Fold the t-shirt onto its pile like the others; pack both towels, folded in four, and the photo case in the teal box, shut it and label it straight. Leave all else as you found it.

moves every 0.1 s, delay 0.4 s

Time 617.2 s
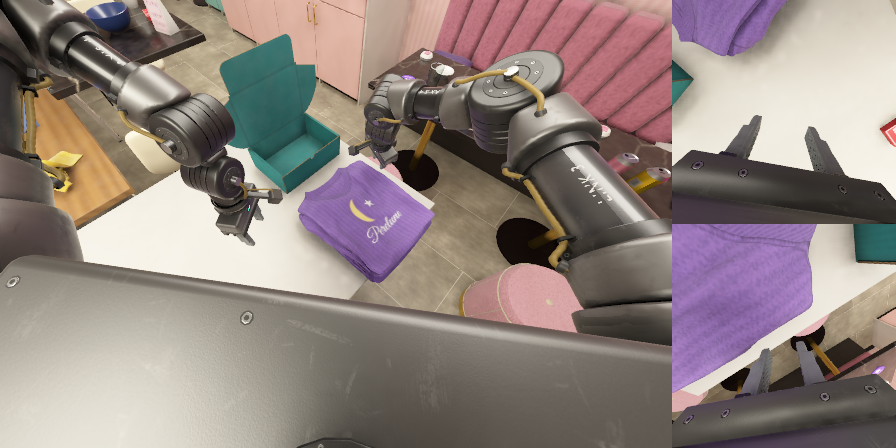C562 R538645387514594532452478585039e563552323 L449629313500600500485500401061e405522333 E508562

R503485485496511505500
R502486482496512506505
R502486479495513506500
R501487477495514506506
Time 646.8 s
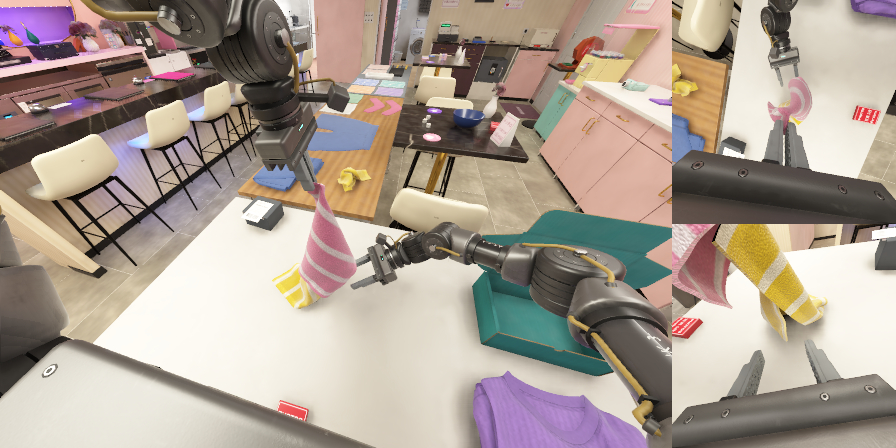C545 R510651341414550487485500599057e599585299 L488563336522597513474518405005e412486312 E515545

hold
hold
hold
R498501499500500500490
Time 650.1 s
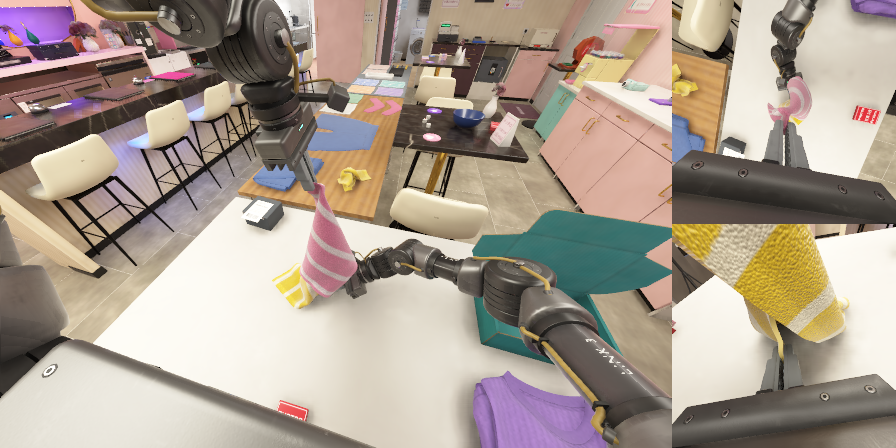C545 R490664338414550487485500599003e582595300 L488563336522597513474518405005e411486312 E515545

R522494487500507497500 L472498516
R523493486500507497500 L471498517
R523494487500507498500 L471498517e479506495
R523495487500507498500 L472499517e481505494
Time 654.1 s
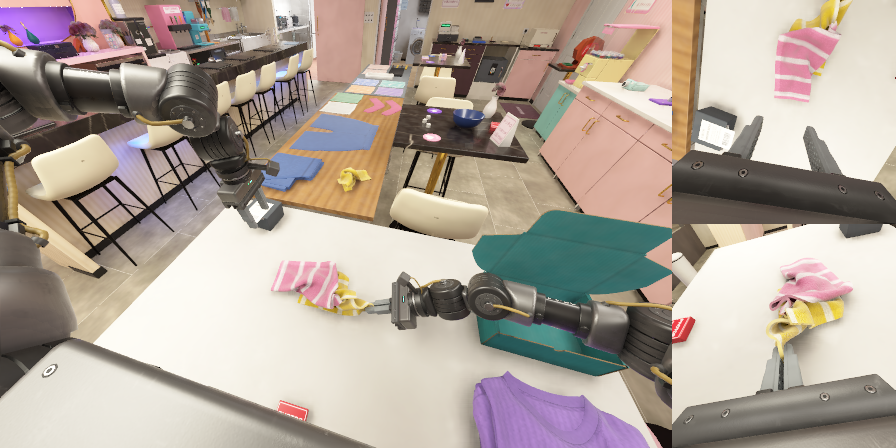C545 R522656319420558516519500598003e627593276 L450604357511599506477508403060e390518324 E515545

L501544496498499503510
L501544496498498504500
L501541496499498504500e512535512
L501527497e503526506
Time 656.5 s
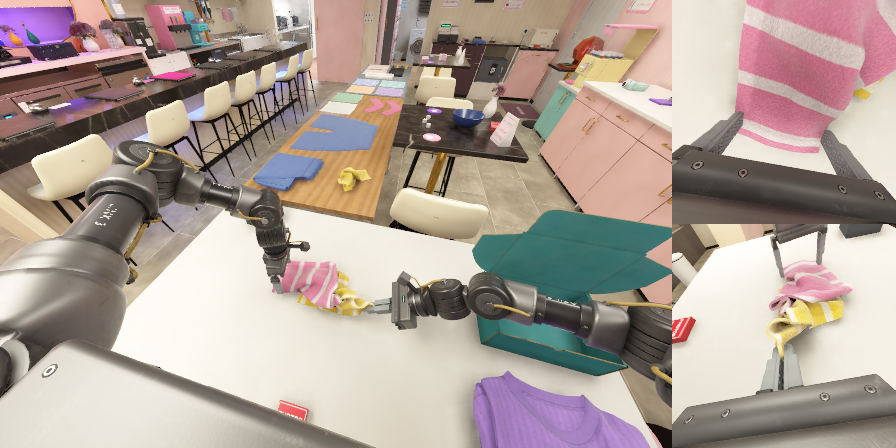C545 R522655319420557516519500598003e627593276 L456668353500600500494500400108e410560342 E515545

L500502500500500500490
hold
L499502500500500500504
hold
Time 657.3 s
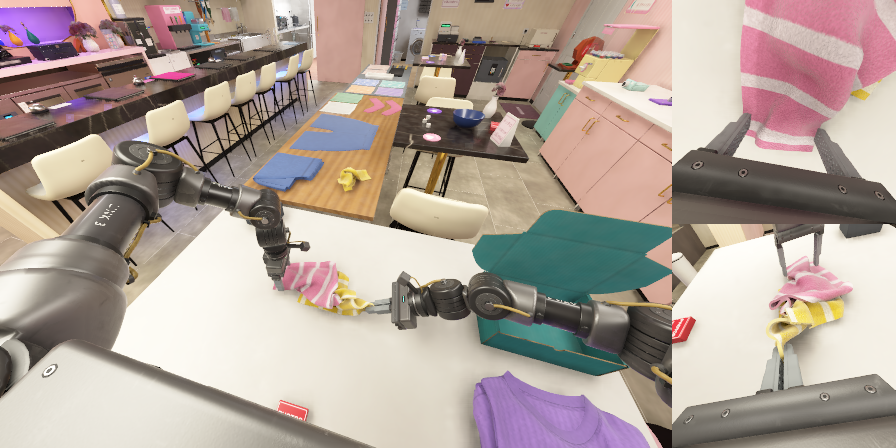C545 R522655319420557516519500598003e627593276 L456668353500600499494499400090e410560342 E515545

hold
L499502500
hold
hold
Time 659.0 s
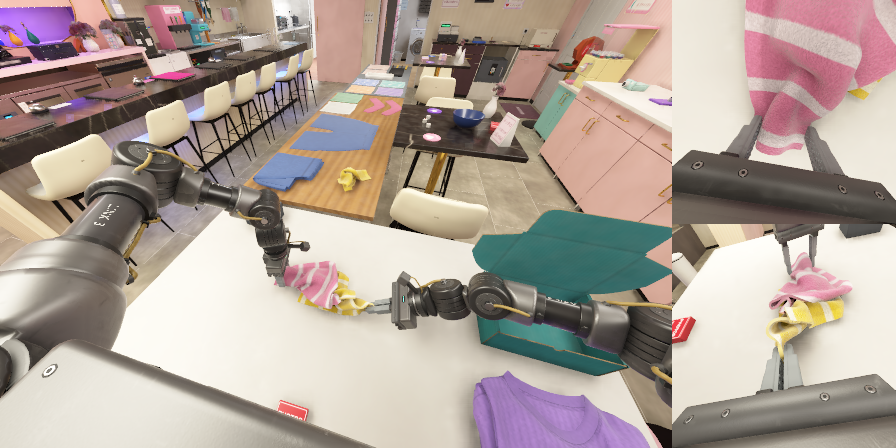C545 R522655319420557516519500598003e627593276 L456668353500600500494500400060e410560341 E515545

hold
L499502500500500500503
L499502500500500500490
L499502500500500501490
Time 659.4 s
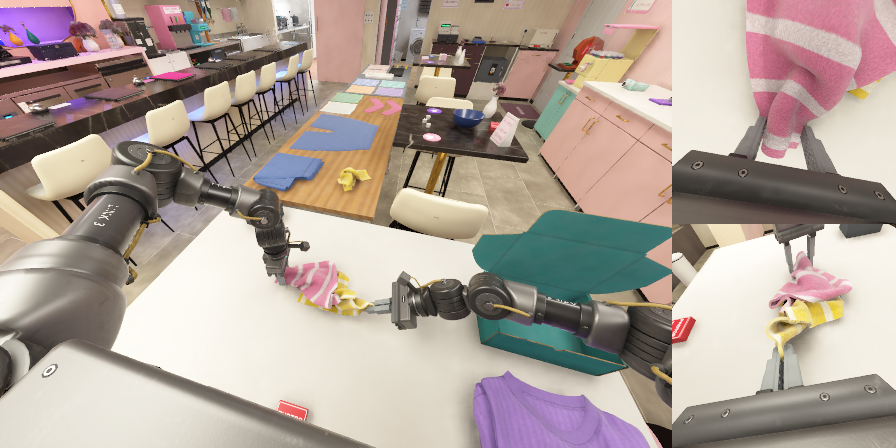C545 R522655319420557516519500598003e627593276 L456668353500600500494500400042e409560341 E515545

L499502500500500501490
L500502500500500500490
L500502500500500500490
hold
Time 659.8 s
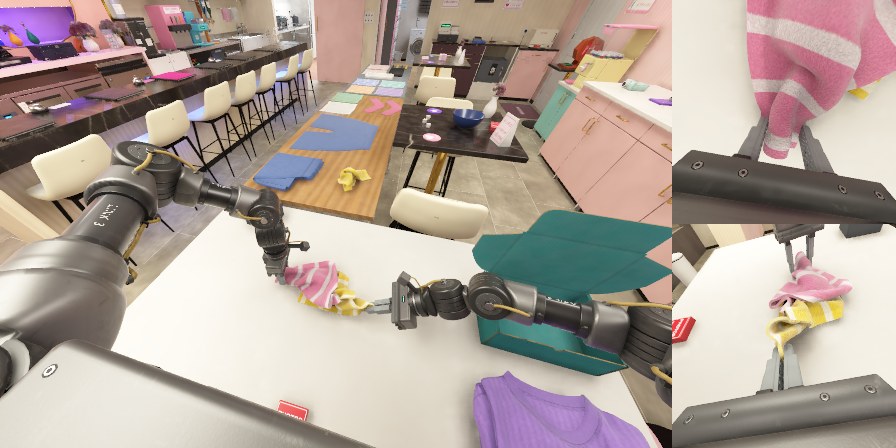C545 R522655319420557516519500598003e627593276 L456668353501600500494500400043e409560341 E515545

L499502500500500500503
hold
L499502500500500500490
L499502499500500500490
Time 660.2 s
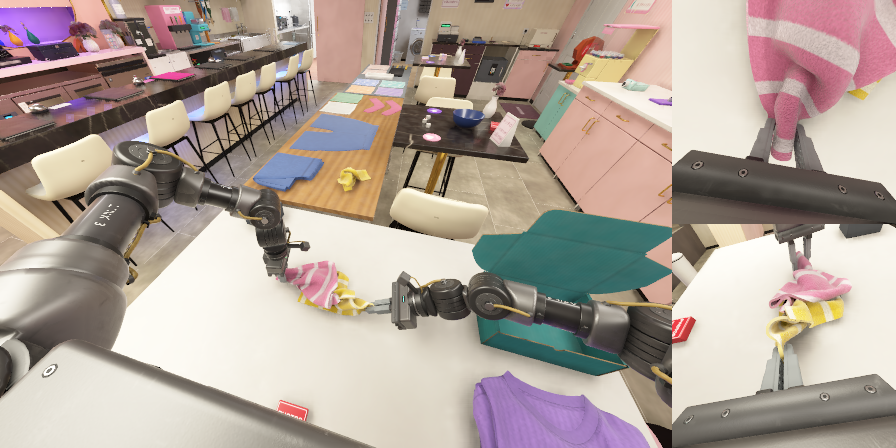C545 R522655319420557516519500598003e627593276 L456668353500600500494500400024e410560342 E515545

L499502499500500500490
L499502500500500500494
hold
hold
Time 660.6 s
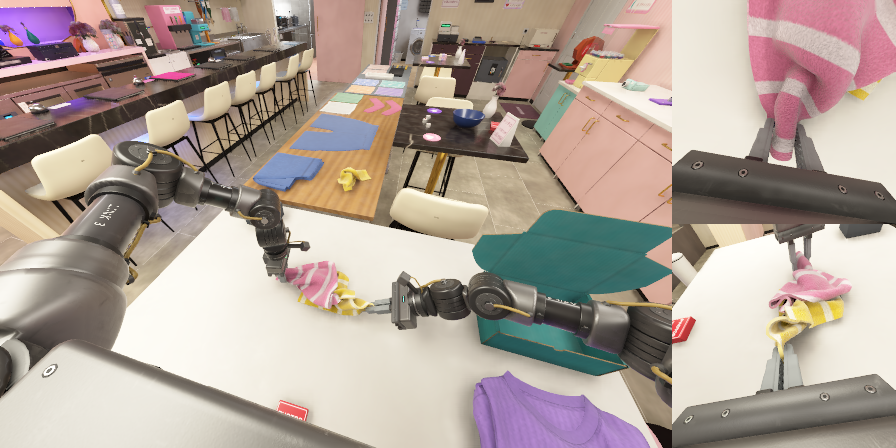C545 R522655319420557516519500598003e627593276 L456668353500600500494500400025e410560341 E515545

L499502500500500500493
L499502500500500500493
L499502500500500500494
L499502500500500500494
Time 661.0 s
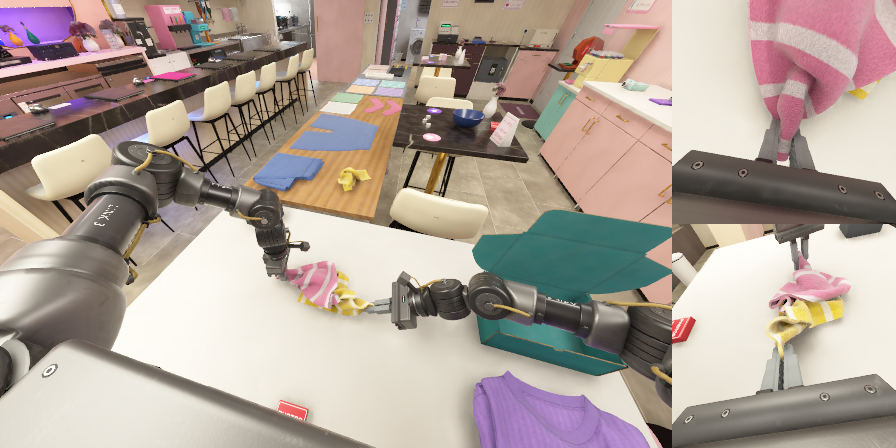C545 R522655319420557516519500598003e627593276 L456668353500600500494500400014e410560341 E515545

L499502500500500500494
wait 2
L493494501500501501500
L486486503500502501500
L481484505500503500500
L480486504500503500500e477496491
L479490504500503500500
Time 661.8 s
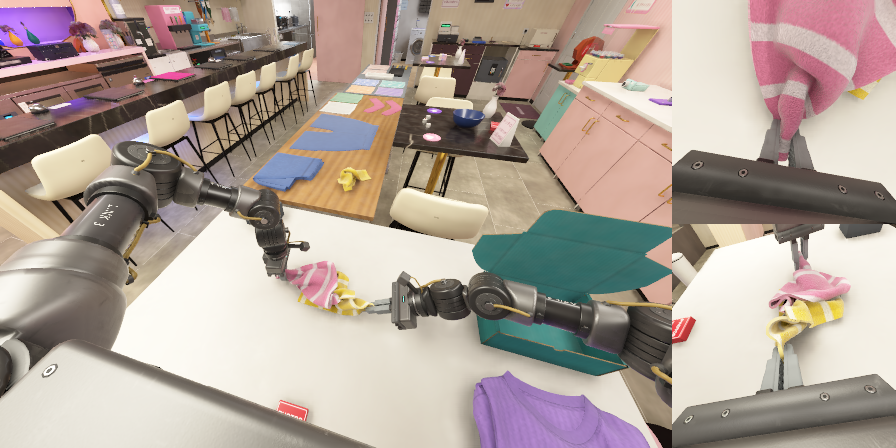C545 R522655319420557516519500598003e627593276 L456668353501600500494500400012e409560341 E515545

L478492505500503500500
L477494506500504500500
L477495506500504500500
L476496506500504500500
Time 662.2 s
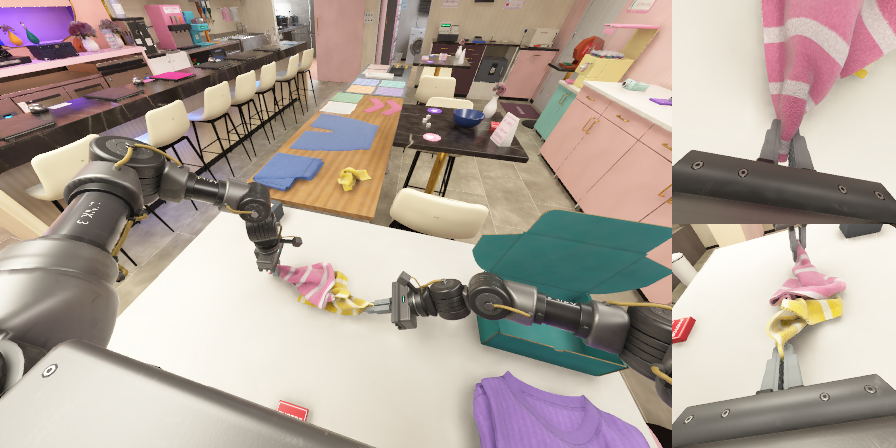C545 R522656319420557516519500598003e627593276 L450663354500600500490500400012e403557339 E515545

L474496507501504500500
L473497507501504500500
L473498506500503500500
L483499504500502500500
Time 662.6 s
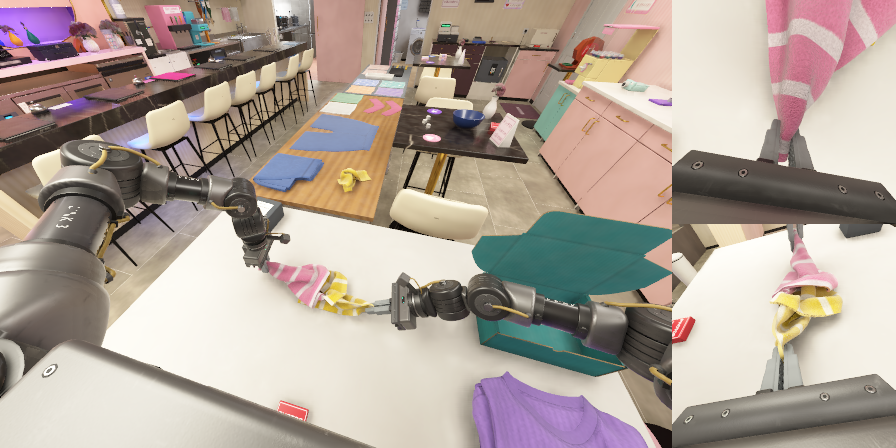C545 R522657319420557516519500598003e626593276 L441661357500600500486500401012e395556336 E515545

L493500502
L499500501500501501500
L500500500
hold
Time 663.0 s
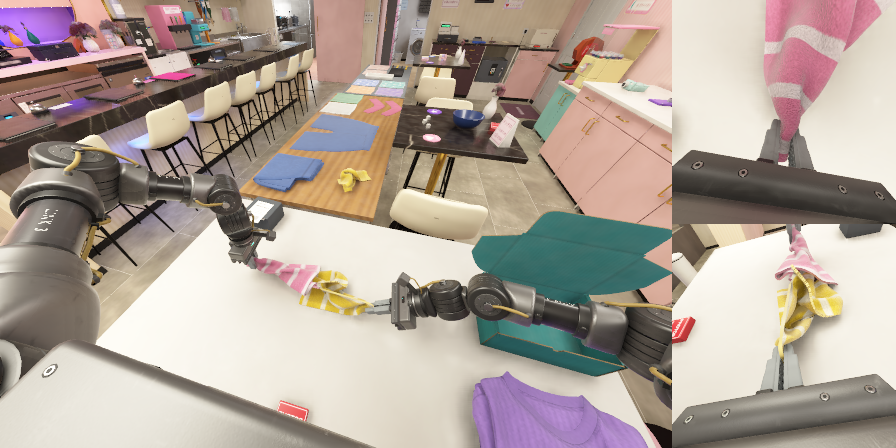C545 R522656319420557516519500598003e627593276 L431660359500600500481500402012e388555332 E515545

hold
hold
hold
hold
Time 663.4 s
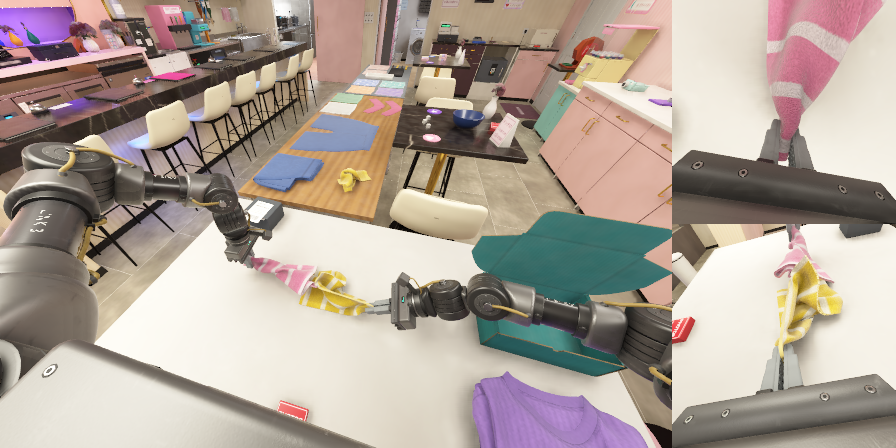C545 R522656319420558516519500598003e626593276 L429660360500600500480500402012e387555331 E515545

hold
hold
L499500500
L495500501
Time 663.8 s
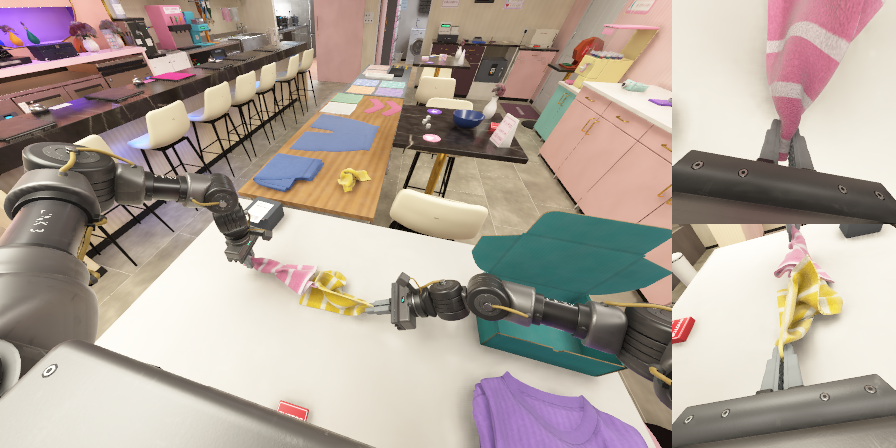C545 R522657319420558516519500598003e626593276 L429660360500600500480500402012e388555331 E515545

L490500503
L488500504e492504494
L487500504e492505495
L487500503e492504494
L487499503e494500496
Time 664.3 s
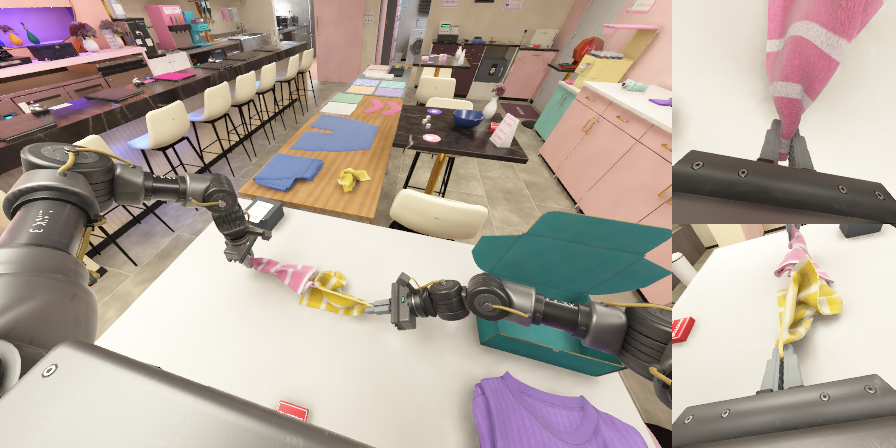C545 R522657319420558516519500598003e626593276 L428660360500600500480500402012e387555331 E515545

L491500502
hold
hold
hold
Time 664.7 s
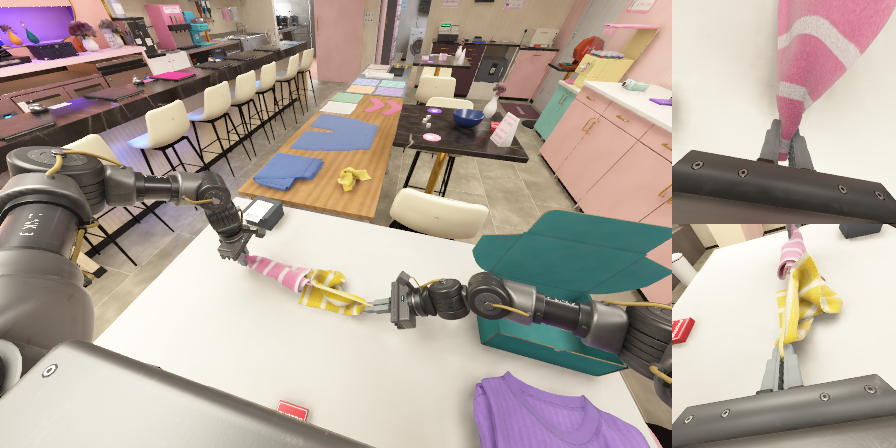C545 R521656320420557516520500598003e627593276 L423659361501600500480500402012e384556329 E515545

L497500500
hold
hold
hold
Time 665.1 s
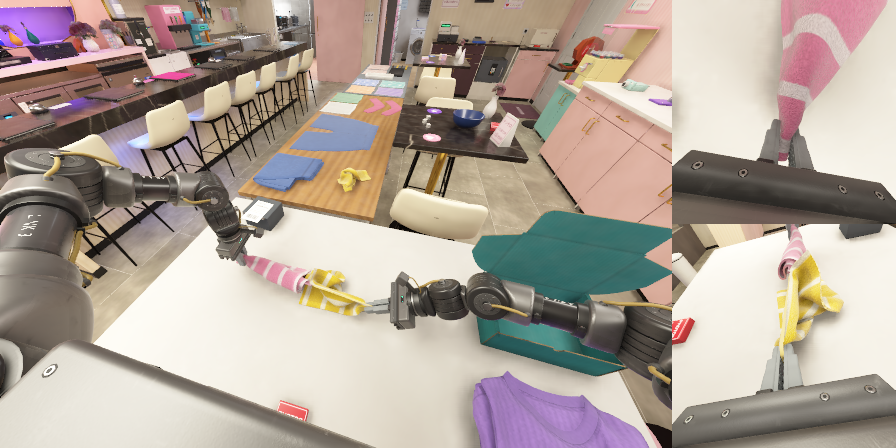C545 R521656320420557516520500598003e626593276 L422659362501600500480500402012e383556328 E515545

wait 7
L492500502
L488500503
L485500504
L484500504
hold
R505500498
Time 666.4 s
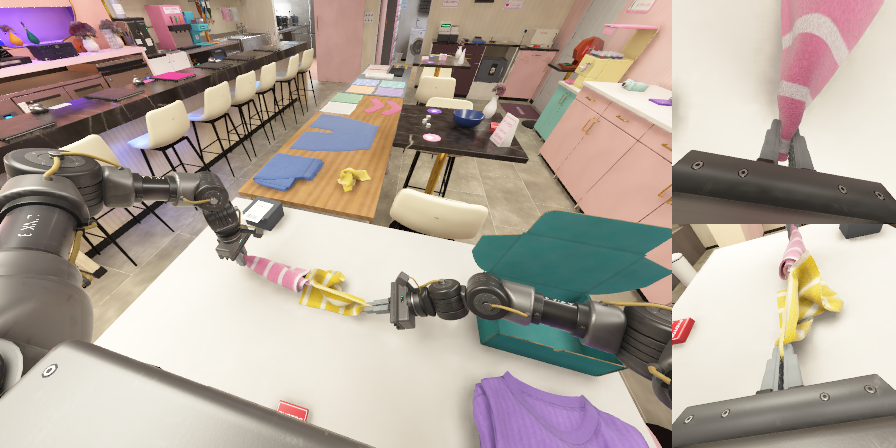C545 R521656320420557516520500598003e626593276 L422659362501600500480500402012e383556328 E515545

L494500501
hold
hold
hold
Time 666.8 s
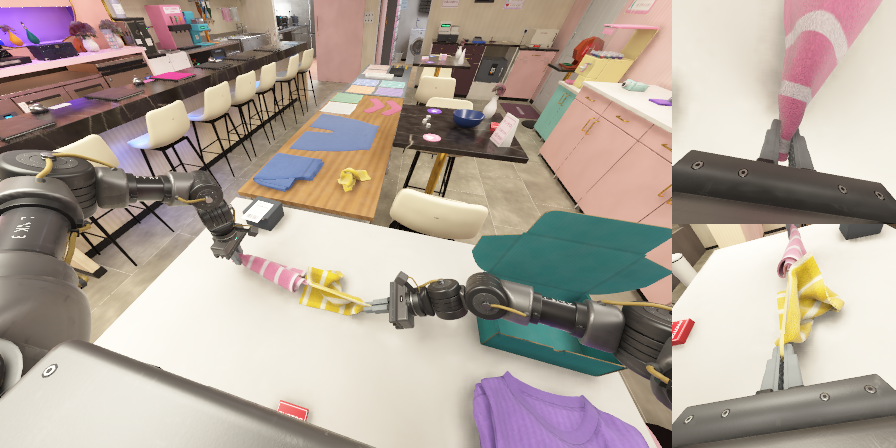C545 R521656320420557516520500598003e626593277 L418659363502600499480500402012e381556327 E515545

hold
hold
hold
L490501502
L485501504
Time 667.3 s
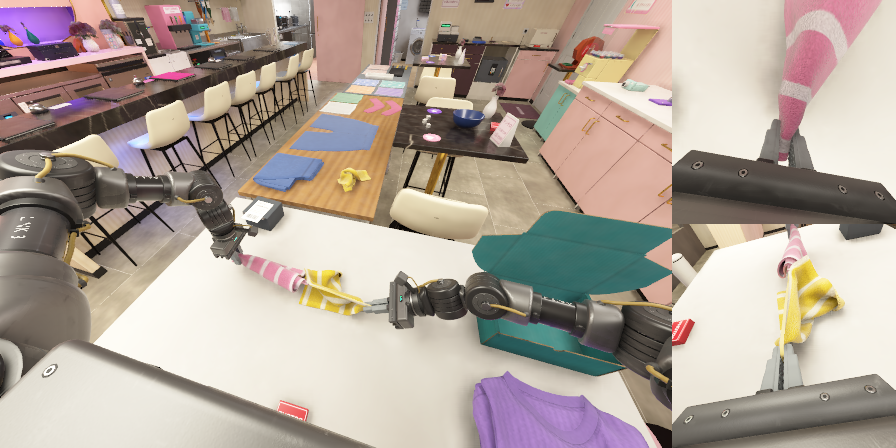C545 R520656320420557516520500598003e626593277 L418659363502600499480500402012e381556327 E515545

L482501504
L482500504
L485500503
hold
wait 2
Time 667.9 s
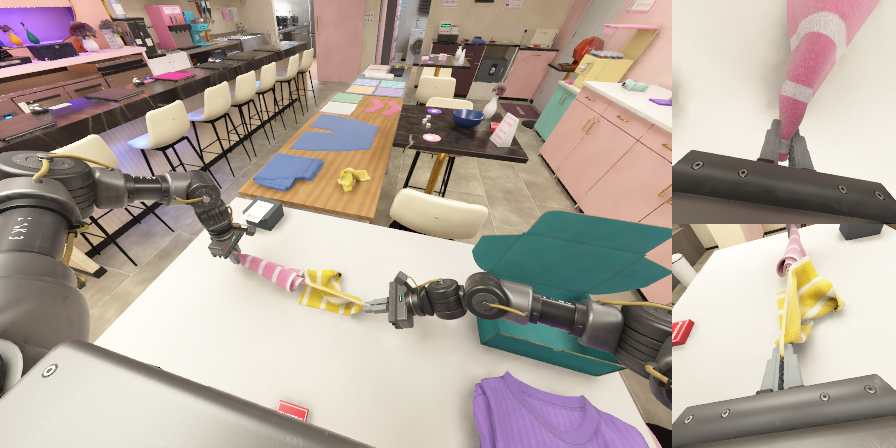C545 R520656320419557516520500598003e625593277 L416659364502600499479500402012e380556326 E515545

hold
L491501502
hold
hold
L489501503
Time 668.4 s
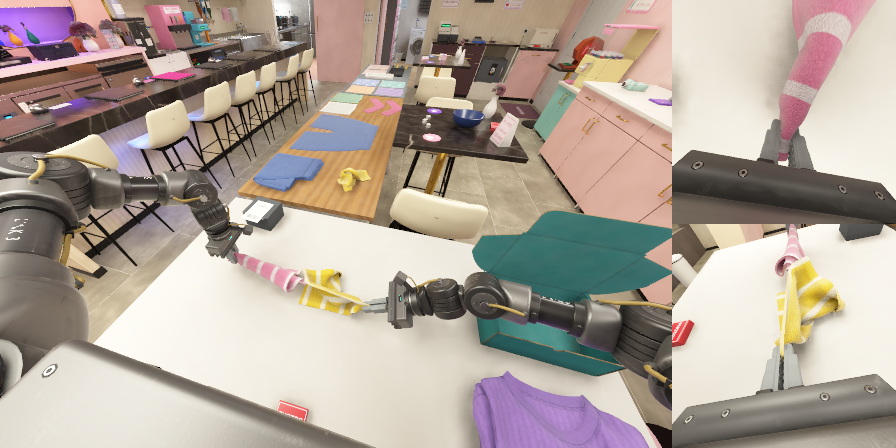C545 R520656320419557516520500598003e625593277 L414659364502600499479500402011e380556325 E515545

L485501504
L482500504
L482500504
L486500504
L488500503
L490500502
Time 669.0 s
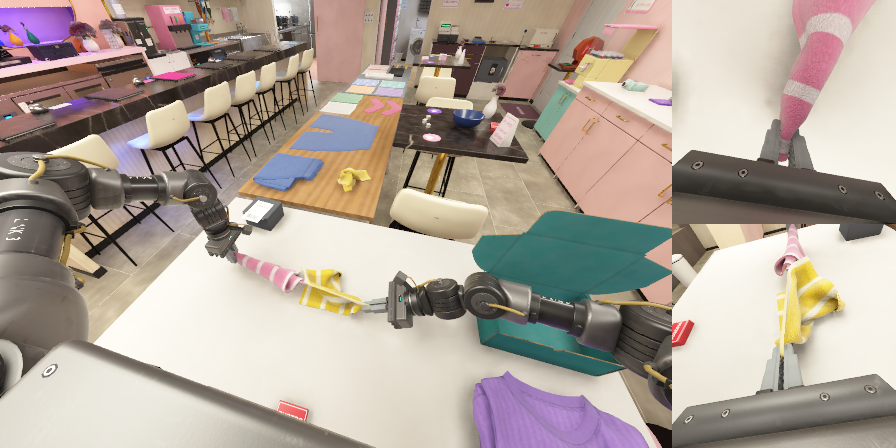C545 R520656320419557516520500598003e625593277 L413659365502600499479500402011e379556325 E515545

hold
hold
hold
L493500502
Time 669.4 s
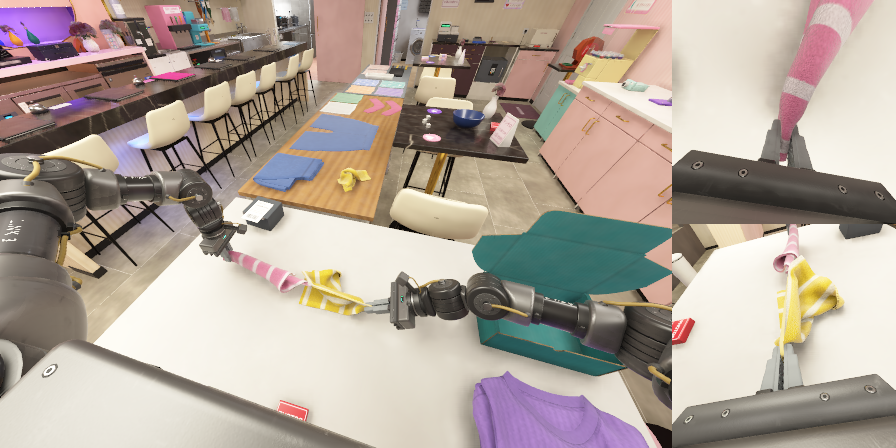C545 R521656320420557516520500598003e626593276 L408659366501600500480500402010e378556324 E515545

L489500503
L486500504
L488500503
L488500503
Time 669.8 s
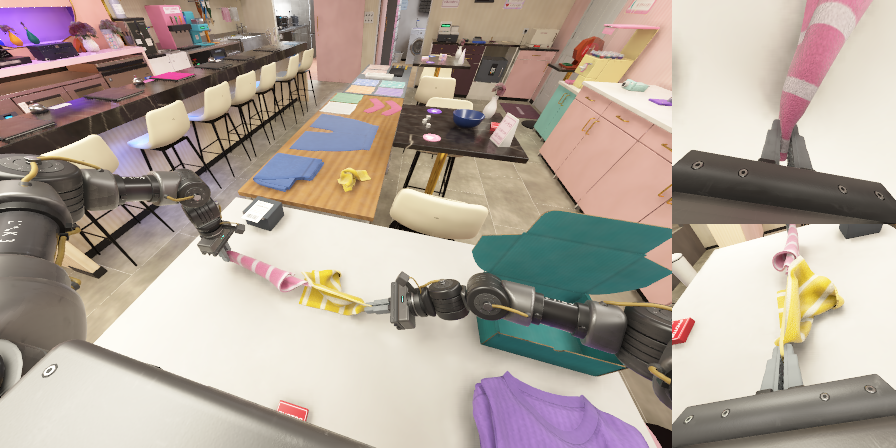C545 R521656320420557516520500598003e626593276 L407659366501600500480500402010e378556324 E515545

L489500503
L493499502
hold
hold
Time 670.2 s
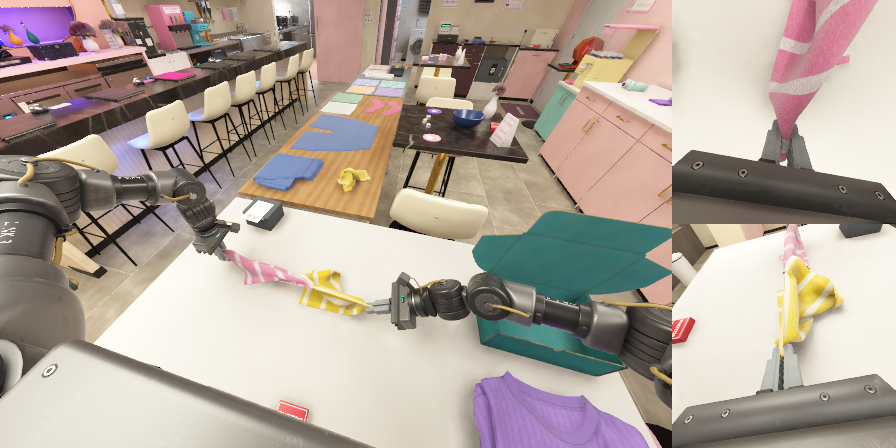C545 R522656319420557516520500598003e627593276 L402659368500600500480500402009e377556323 E515545

hold
L499500500
hold
hold
